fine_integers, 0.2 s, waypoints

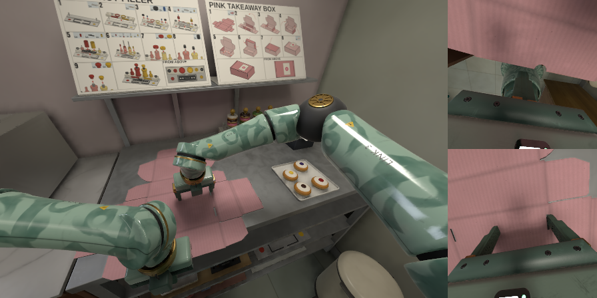R 550 -39 17, 28 1 -96, 2 -100 -1, 100. L 339 52 1, -1 0 -100, -5 -100 0, 0. Base. Head -18 35. Camera 194 -27 443, 78 -25 -57, -31 -95 0
55037,-3865,1658,-31019,-304,-4374,9961,33890,5175,81,31387,-733,-197,0,0,0,0,-3154,6117

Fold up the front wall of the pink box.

55047,-3971,370,-31039,-300,-4220,10000,34079,5172,7,31387,-734,-225,0,-8,9,1,-3149,6118
